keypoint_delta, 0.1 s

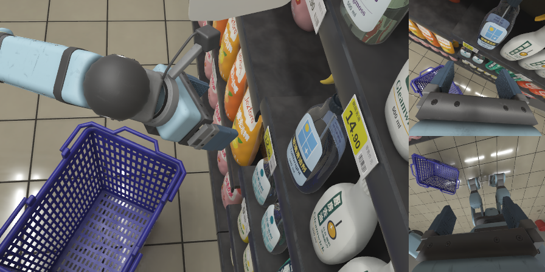R -70 433 -39, 0 100 0, 10 0 -100, 94. L 54 536 369, 69 67 28, 42 -6 -90, 84. Camera 1725, 7 85 53, 100 -9 0

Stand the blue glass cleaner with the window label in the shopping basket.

R500500500 L544517465512483531493480522
